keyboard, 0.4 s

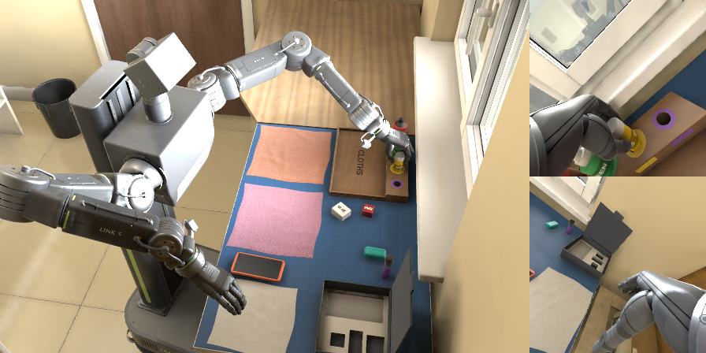R -141 1019 612, 0 100 0, 92 0 -38, 81, tips 13 -10 103, 18 89 104, 3 90 105, -11 90 102, -24 88 86. L 361 1172 1165, 16 99 -2, -97 16 18, 21, tips 13 -21 104, 17 -56 106, 3 -55 106, -10 -47 102, -23 -50 92. Base. Camera 1247, -3 72 69, 100 5 0

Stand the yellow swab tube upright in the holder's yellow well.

L> s1 e1 x1 thumb -2 19 6 index 1 -14 4 middle -1 -8 2
